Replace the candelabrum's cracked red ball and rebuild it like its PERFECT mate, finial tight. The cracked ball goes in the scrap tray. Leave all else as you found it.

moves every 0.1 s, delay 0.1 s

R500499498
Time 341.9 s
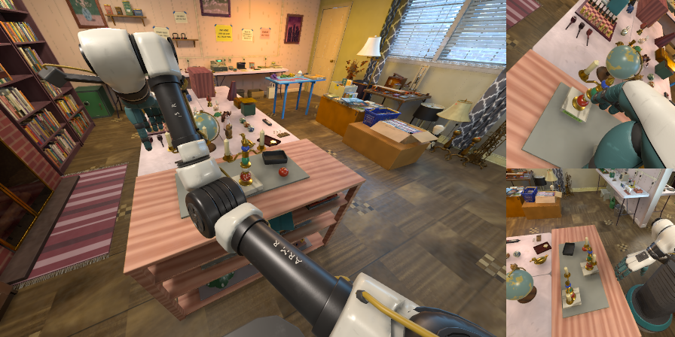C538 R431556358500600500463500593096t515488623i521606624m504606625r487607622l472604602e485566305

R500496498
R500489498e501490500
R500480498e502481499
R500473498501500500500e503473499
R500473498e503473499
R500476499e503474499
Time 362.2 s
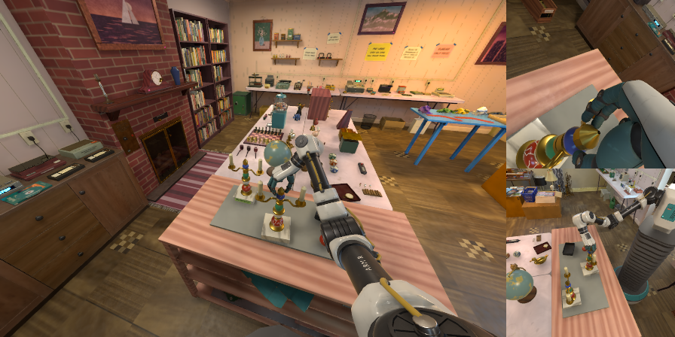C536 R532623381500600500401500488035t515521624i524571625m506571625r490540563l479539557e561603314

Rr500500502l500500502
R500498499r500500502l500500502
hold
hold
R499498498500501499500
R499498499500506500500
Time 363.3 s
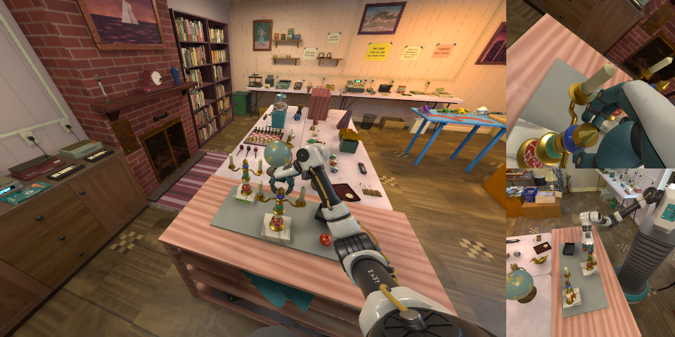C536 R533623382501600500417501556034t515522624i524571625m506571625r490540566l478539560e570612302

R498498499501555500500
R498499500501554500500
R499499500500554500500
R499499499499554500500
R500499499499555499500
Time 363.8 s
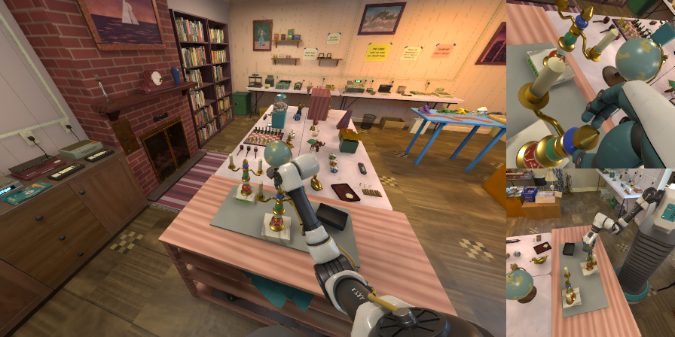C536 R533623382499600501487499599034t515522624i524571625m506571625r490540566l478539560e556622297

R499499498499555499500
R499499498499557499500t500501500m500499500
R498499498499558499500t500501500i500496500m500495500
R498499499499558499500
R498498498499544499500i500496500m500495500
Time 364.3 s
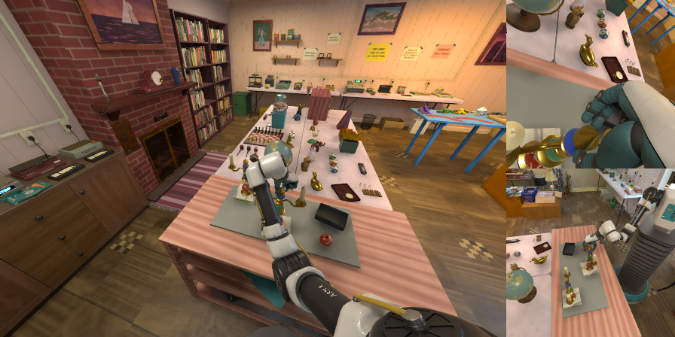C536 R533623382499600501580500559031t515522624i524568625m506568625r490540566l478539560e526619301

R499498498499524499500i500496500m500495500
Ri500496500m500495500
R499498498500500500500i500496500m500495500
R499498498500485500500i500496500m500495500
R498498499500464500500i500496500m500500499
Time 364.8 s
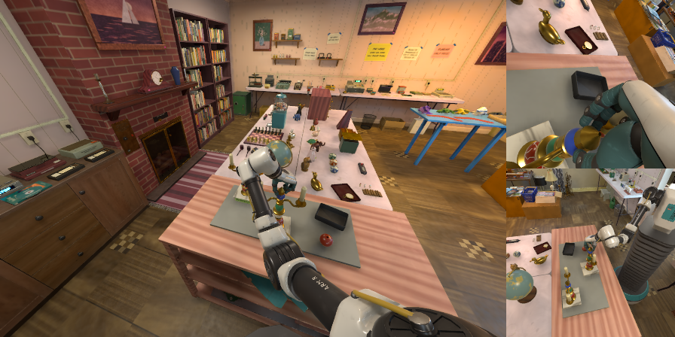C536 R533623382500600500590500543025t515523624i524563625m506562626r490540566l478539560e523616303

R499498499500448500500i500496500m500500499
R499498499500442500500t500503500i499500500m500498499
R499498499500443500500t501508499i499498499m500495499r500500499l500500499
R498499499500444500500t501513497i499495498m500493498r500500497l501500497
R498498498500446500500t501514497i499493498m500493498
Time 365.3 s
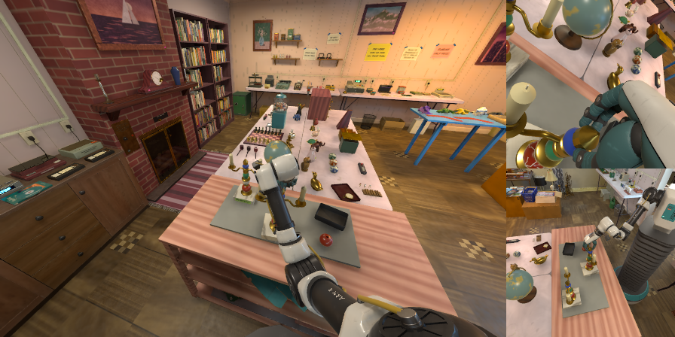C536 R533623382500600500524500597022t515524625i524562625m506561625r490540565l478539559e537623297

R498498498500447500500t500514497i499492498r500500497l501501497
R498498498500447501500t500513497r500500497l501500497
R498498498500446501500m500493497l500500498
R499499498499445501500r500500497l500500498
R500499498499444501500
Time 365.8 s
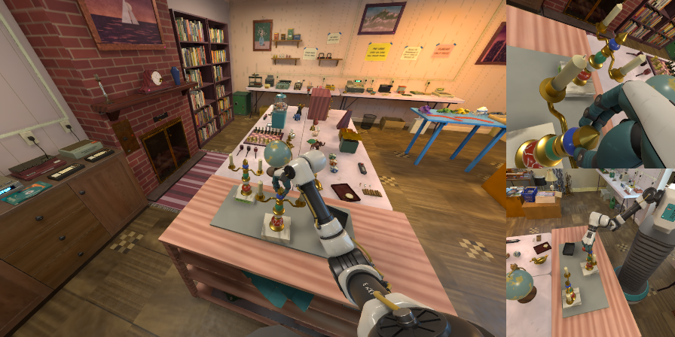C536 R532623382501600501436500577021t515525624i524562626m507560625r491540561l479539555e565617298

R500499498499442501500t501509498i499495498m499495498l500500499
R501499498499443500500t500503500i500499500m500499500r500500501
R501498498500447500500t500499500i500501500m500501500l500500501
R501498498500467501500t499496500i500503500m500503500
R501498498499493500500t499494500i500506500m500506500r500500501
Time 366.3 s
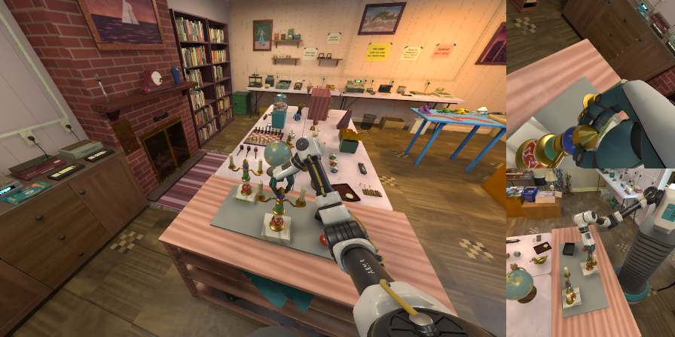C536 R532623382500600501400500494024t516524625i524564626m507562626r491540560l479539554e564604312

R501498498499524499500t499494500i499509500m500512500r500500502l500500502
R501498498500545499500t500499500m500510500r499501504
R500498498500556500500t500502500i500503500m500505500
R499498499501557501500r500500503l500500502
R498498500501557501500m500499500r500500502
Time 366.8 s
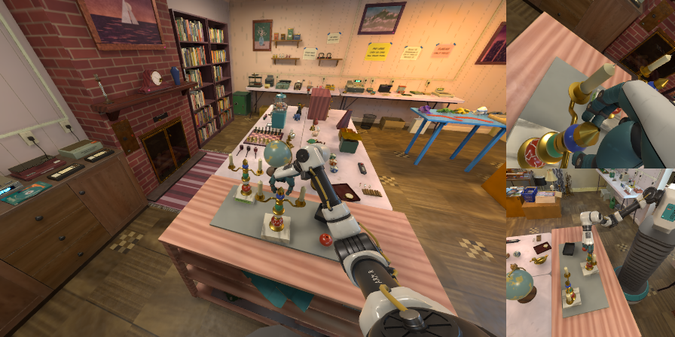C536 R533623382501600500412501548037t515521625i524573626m507573625r490541564l478540556e569609305

R497499500500556500500l500500502
R498499500500554500500r500500501
R499499499500554500500l501500501
R500499499500554499500l501500501
R499499498499555499500
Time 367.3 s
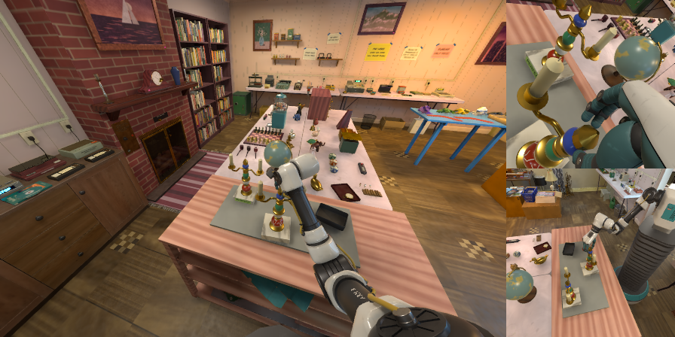C536 R533623382499600501488499599036t515522625i524572626m506572625r490540566l479539559e556622297

R499499498499556499500
R499499498499558499500t500503500i500496500m500497500
R499499499499558499500t500506500i500493500m500495500
R498499499499557499500i499493500m500495500
R498498498499542499500t500501500i499493500m500495500
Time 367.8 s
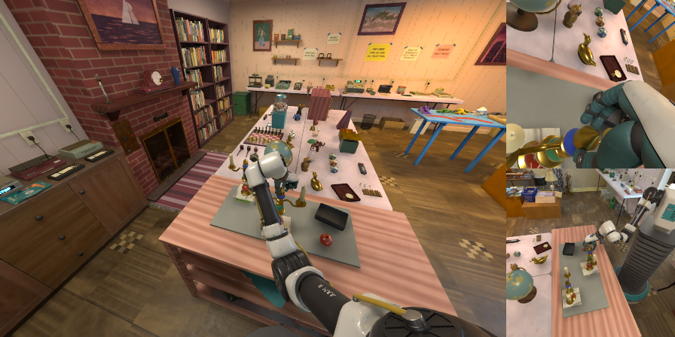C536 R534623382499600501575500566029t514524625i524567626m506568625r490540566l479539559e528621299

R498498499499522499500i500493500m500495500
Ri500493500m500495500
R499498498499500500500i500498500m500494500
R499498498500483500500i500499499m500494500
R498499498500461500500t502507499i499495498m500498499
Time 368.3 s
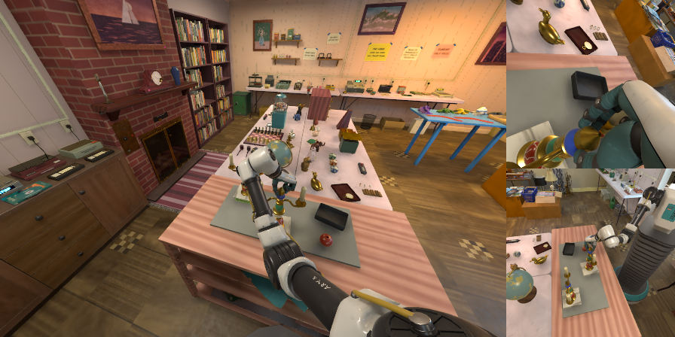C536 R533623382500600500590500543024t514523625i524561627m507562626r490540566l479539559e523615303

R498499499500446500500t501512498i499491498m500497498r500500498l500500498
R498498499500442500500t501517496i498489497m499495497r500500497
R499498499500443500500t500515496l501500497
R499498498500445500500r500500497
R499498498500446500500r500500497l501500498
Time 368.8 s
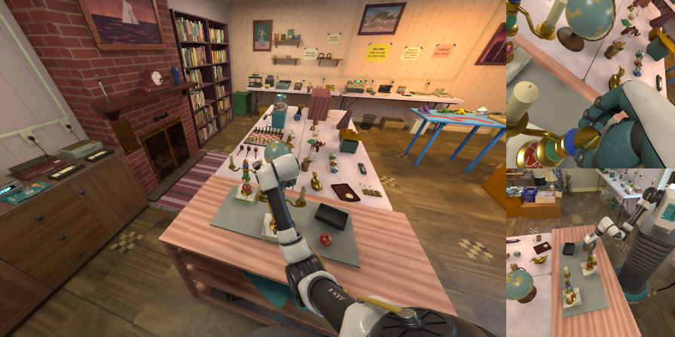C536 R533623382500600500522500598021t514525625i524561626m506561625r490540563l479539557e538623297

R499498498500446500500r500500497l500500498
R500498498500447501500
R500498498499446501500r500500497l500500498
R501498498499445501500
R501498499499443500500t500514497r500501497l500501498
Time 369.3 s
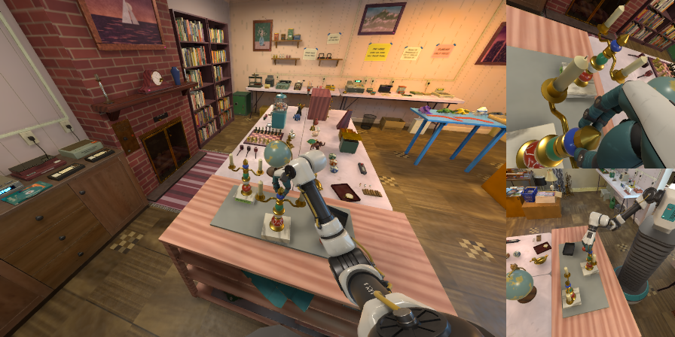C536 R532623382501600500435500576021t514525624i524561626m506561625r491540559l479540554e566617299

R501498499500442500500t500509498i499493498m500497499r500500499l500500499
R501498499500442501500t500502500i500498500m500499500r500500501l500500501
R501498499499448501500t500498500i500501500m500502500
R501498499499468500500t500496500i499503500m500504500
Rt500493500i500508499m500509500r500500501l500500501
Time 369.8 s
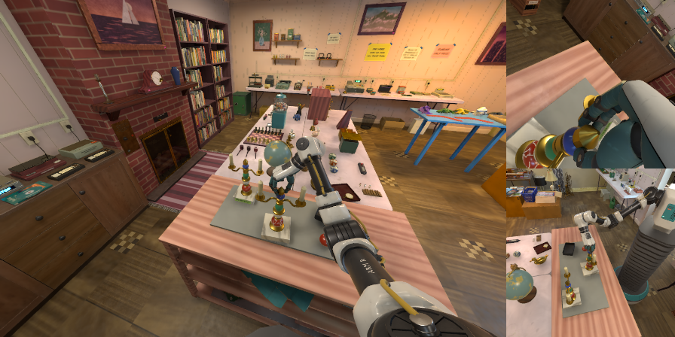C536 R532623381500600500401500490025t514523624i524564627m506563625r491540559l479540554e562603314

R501498498500498500500t500495500i500511498m500509500r500500502l500500502
Rt500501500i500509498l500500503
Ri499503500r500500502l500500503
Rr500500502l500500503
Ri500498500m501500500
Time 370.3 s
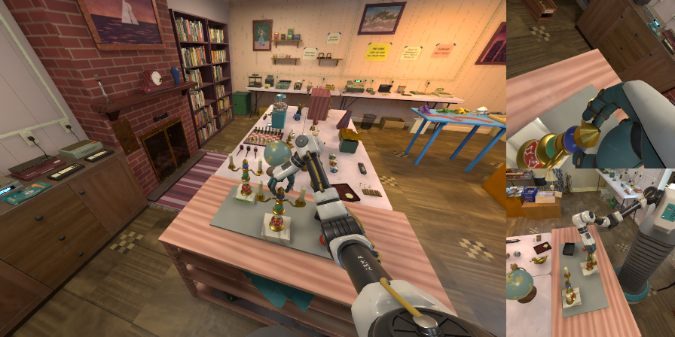C536 R532623381499600500401499488036t515521624i524574625m506572625r491540562l478540557e561602314

Rr500500502
R499499499r500500502l500500501
hold
R499498498r499500502
Rl501499501
hold
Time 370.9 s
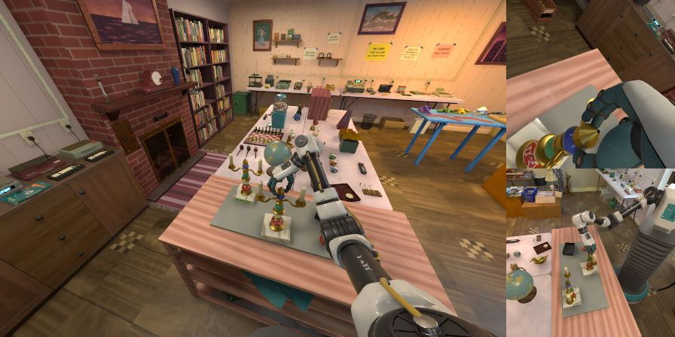C536 R532623381500600500401500488035t515522624i524572625m507572625r490540565l478540559e561602314

hold
R500498499500501499500
R500498499500503499500
R499498499500518500500
R499498498500538500500
R500498498500552500500
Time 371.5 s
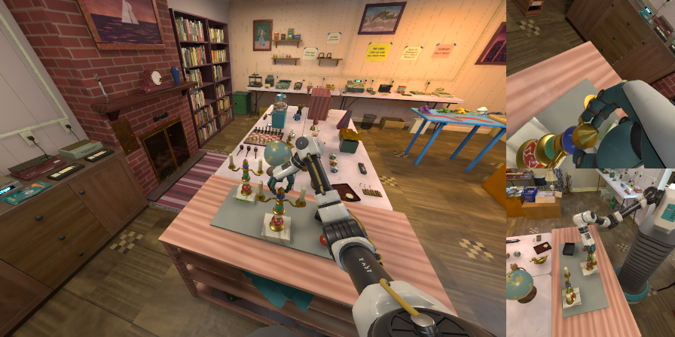C536 R532623381501600499401501513035t515522624i524572625m507572625r490540566l479539560e566606309

R500498498501557500500
R499498499501558500500
R498498499501556500500
R497499500500555500500
R498499500500554500500
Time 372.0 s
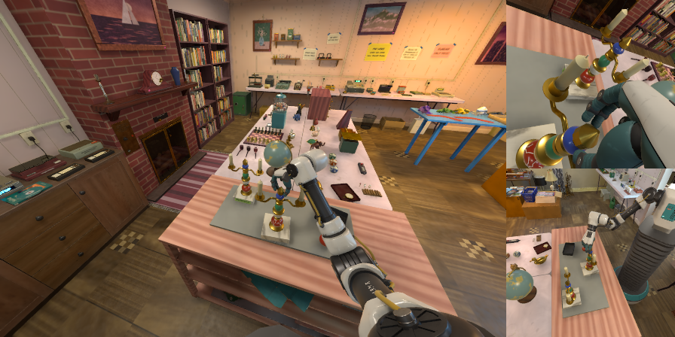C536 R532623382500600500447500585035t515522624i524572625m507572625r490540566l479539560e567616299

R499499499500553500500
R500499498500554500500
R500499498499556499500
R499499498498557499500
R498499498499558499500t500505500i500496500m500495500
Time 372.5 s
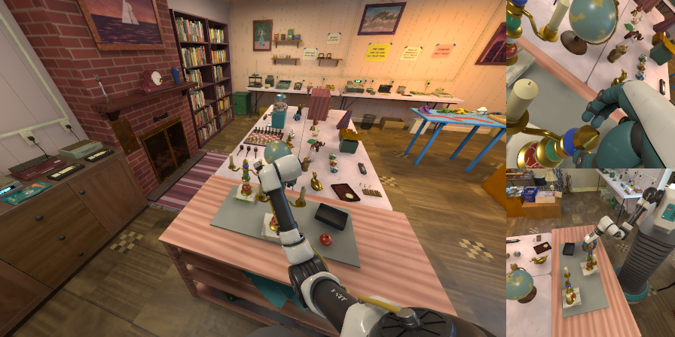C536 R533623382499600501537500593035t515522624i524572625m507572625r490540566l479539560e539624297

R498499499499558499500
R498498499499550499500t500505500i500496500m500495500
R498498498499530499500t501500500i500496500m500495500
Ri500496501m500495500
Ri500496501m500495500
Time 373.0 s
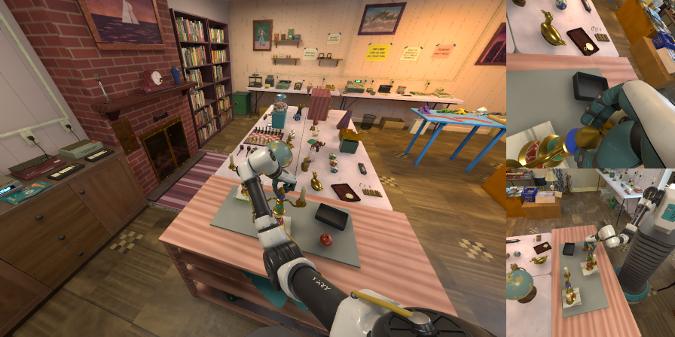C536 R533623382500600501591500542027t514524625i524566625m507565626r490540566l479539560e523616303

R499498499499491500500i500495500m500499500
R499499499499470500500i500493499
R499499499500452500500i500493499
R499498498500443500500t500506499i499498499m500496499
R498498498500442500500t501512498i499497499m499494498r500501498l500501498
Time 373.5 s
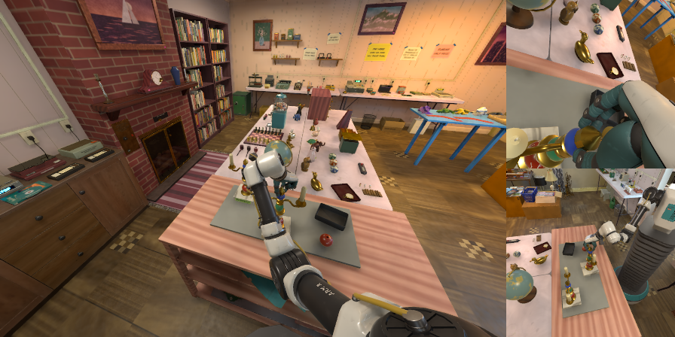C536 R533623382500600500556500583024t515523625i524561626m507563626r490540566l479539560e531622298

R498498498500444500500t501516496i498494497m499493497r500500497l501500497
R499498499500446501500l501500497
R499498499500446501500t500515496i499492497m500493497r500500497l501500497
R499498499500447501500i499492498m500494498r500500497
R499498499500446501500l500500498
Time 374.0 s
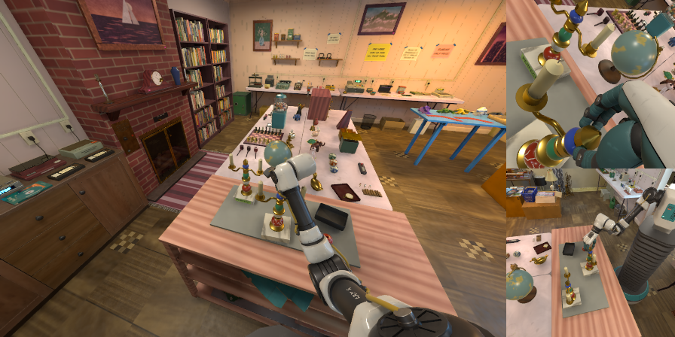C536 R532623382501600500474500597022t516525624i524562625m506562625r490540562l479539556e553622297

R499498499500445501500t499515497r500501497l500500498
R500498499500443501500
R500498499500443501500t499512497i499493498m500495498r500500498l500500498
R500498499499443501500t500505499i500497499m500498499r500499500l501500500
R500498500499443500500t500499500i500501500m500501500r500499502l500500501
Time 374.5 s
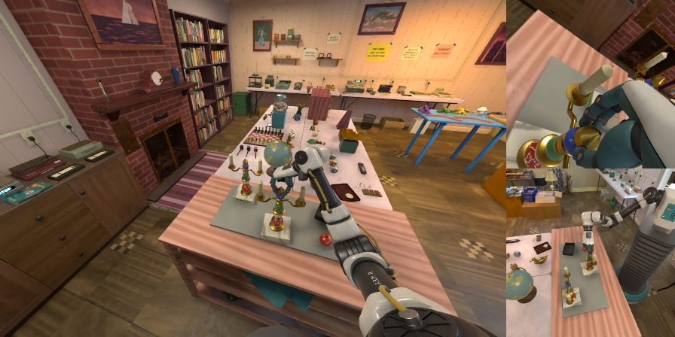C536 R532623382501600500406500535022t516525625i524562626m506562625r490540559l479539553e570610305

R499498500500459501500t500497500i500503500m500503500r500500502
R499498499500483501500t500495500i499504500m500505500
R501498498500515500500t499494500i500509500m500508500r500500502l500500502
R502497498500540499500i500507500l500500503
R501498497500554500500t499501500m500504500r500500502
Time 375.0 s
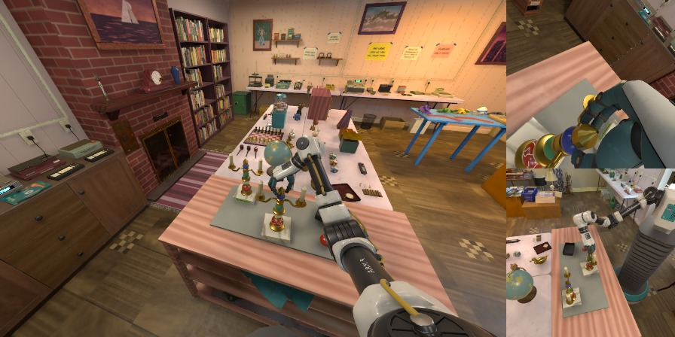C536 R533623381501600500401501515037t516519625i524571626m506570625r490539562l478539556e567606309

R499498498500557500500r500500502
R498498499500557500500r500500502l501500502
R497498500500556500500r500500502
R498499500500555500500
R499499500500554500500r500501501l500500501
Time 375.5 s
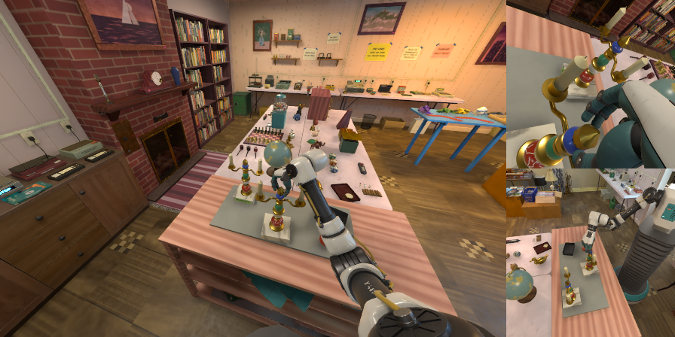C536 R532623382500600500448500585035t515522625i524572626m506571625r490539564l479539559e567616299

R499499499500554500500r500501501
R499499499500555499500r500501501
R499499498499556499500
R499499498499556499500
R499499498499557499500t500506500i499493500m500495500
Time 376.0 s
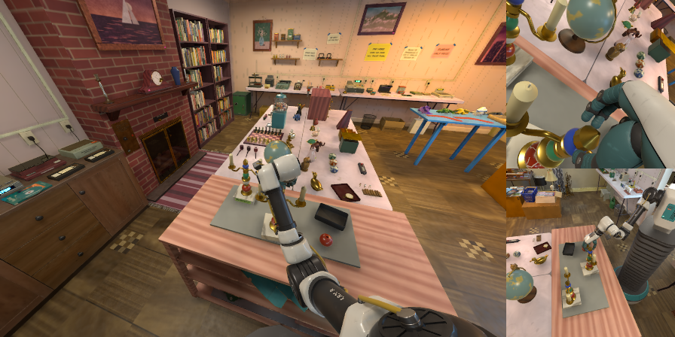C536 R533623382499600501539500592035t515522625i524572626m506571625r490540566l479539560e538624297

R499499499499558499500
R498498498499548499500t500506500i500493500m500495500
R498498498499528499500t501500500i500493500m500495500
Ri500493500m500495500
Ri500498500m500495500
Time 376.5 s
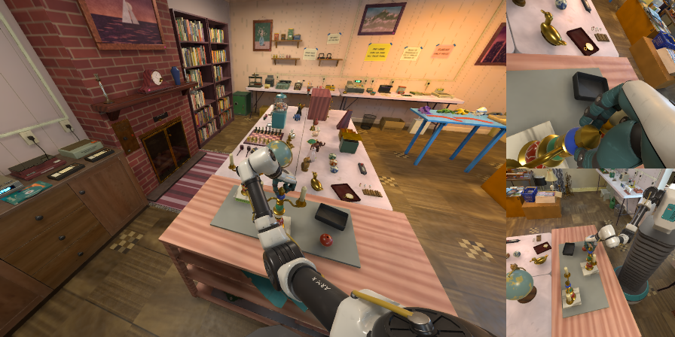C536 R533623382500600501591500541025t514524625i524563626m506564626r490540566l479539560e523615303

R499499499499489500500t501505499i500497499m500499499
R498499499499468500500t501511498i499495498m500498499r500500499l500500499
R498498499500450500500t501515497i499493498m500496498r500500497l501500497
R499498498500443500500t501512497m500496498
R499498499501443500500t501512497r500500497
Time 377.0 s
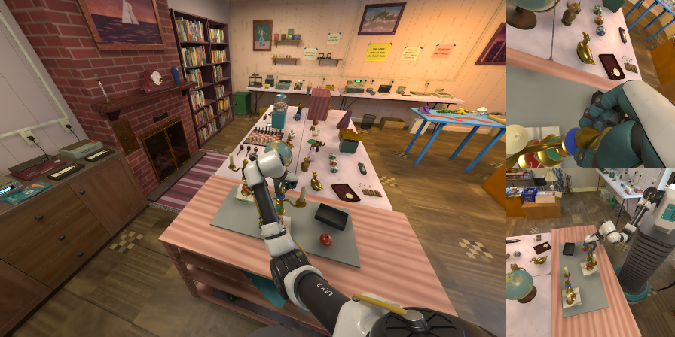C536 R533623382500600500562500578022t514526625i524562626m506563625r490540564l479539558e527620300

R499498499500445500500t501513497i499492497m500496498r500500497l501500498
R499498499500445500500t501515496i498491497m500495498l500500498
R499498499500447500500r500500497l500500498
R499498499500447501500i498492498r500500497l500500498
R499498499500446501500l500501498
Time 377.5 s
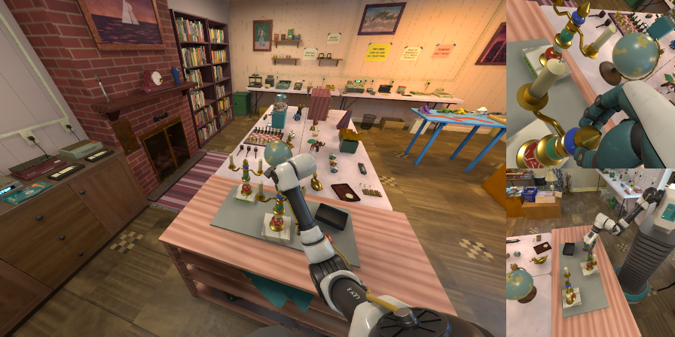C536 R532623382501600500473500596022t515526624i524562626m506562625r491540560l479539555e553622297

R499498499500445501500r499501498l500501498
R500498499499443501500
R500498500499443501500t500512498i499493498m500497499r500501499
R500498500500442501500t500504499i500497499m500499499r501500500
R500498500500445500500t500499500i500501500m500501500r501499501l500500501
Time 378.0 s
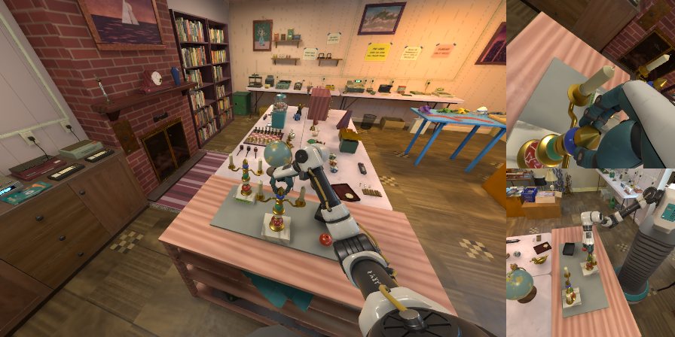C536 R532623382500600500405500532022t515526625i524562626m506563625r490541557l479540552e569610305

R499498499500462500500t499497500i500503500m500503500r500499501
R499498499499483500500t499495500i499504500m500505500
Rt499494499i500510499m500507500r500500502l500500502
Rt500496499i500508499
R500498498500500500500t500501500i500504500m500504501r499501504
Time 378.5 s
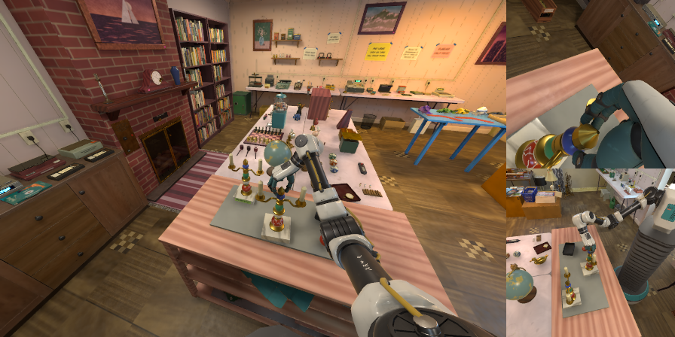C536 R532623381500600500401500488037t515519624i524572625m506570625r491540560l478540555e561602314

Rr499500504l500500502
Ri500499500r499500504
R499498499500501500500r500499503
R500498498500502500500r500500502l500500502
R500498498500512500500r500500502
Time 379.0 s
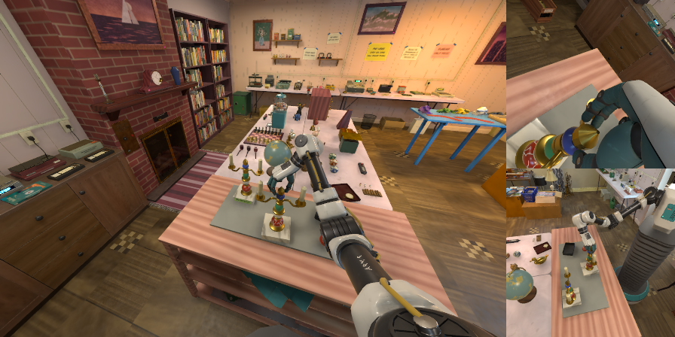C536 R532623381500600500401500489035t515522624i524572625m506572626r490540565l478540557e561603314

R500498499500532499500
R500498499500549499500
R500498498500557500500l501499501
R499498498501558501500
R498498499501556500500
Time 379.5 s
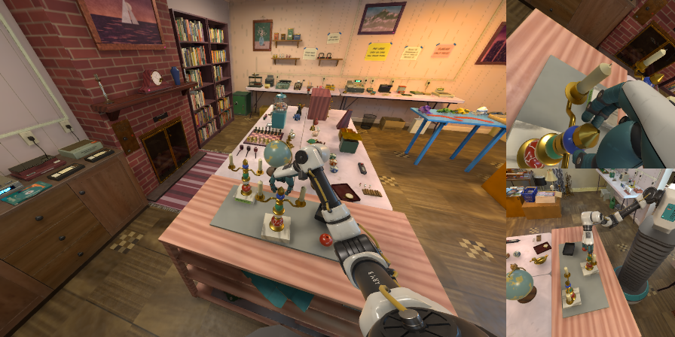C536 R532623382501600499416501554035t515522624i524572625m506572626r490540566l478540559e570610304

R498499499500555500500l500499501
R498499500500554500500
R499499499500554500500
R499499499500554500500
R499499498499555499500
